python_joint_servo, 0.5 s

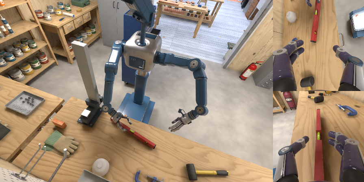R joints 96 -15 54 92 -55 -43, 672 121 83, 17 88 -44, 98 -20 -1, 51, tips 0 -35 146, 12 34 147, -12 34 147. L joints 137 51 70 6 -60 -57, 599 450 215, 32 -56 -76, -88 11 -45, 79, tips 0 49 146, 12 -48 146, -12 -48 147. Torso joints 829. Camera 1133 288 1098, -63 -17 -75, -34 94 7
right.servo_j([1.677, -0.265, 0.942, 1.604, -0.955, -0.746])
right.gripper.move(0.051)
right.move_thumb(0.000, -0.035, 0.146)
right.move_index(0.012, 0.034, 0.147)
right.move_middle(-0.012, 0.034, 0.147)
left.servo_j([2.392, 0.891, 1.228, 0.113, -1.044, -0.997])
left.gripper.move(0.079)
left.move_thumb(0.000, 0.049, 0.146)
left.move_index(0.012, -0.048, 0.146)
left.move_middle(-0.012, -0.048, 0.147)
torso.move(0.829)

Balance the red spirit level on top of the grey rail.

right.servo_j([1.601, -0.258, 0.884, 1.611, -0.933, -0.767])
right.gripper.move(0.052)
right.move_thumb(0.000, -0.035, 0.145)
left.servo_j([2.391, 0.890, 1.228, 0.114, -1.043, -0.998])
left.gripper.move(0.080)
left.move_middle(-0.012, -0.048, 0.146)
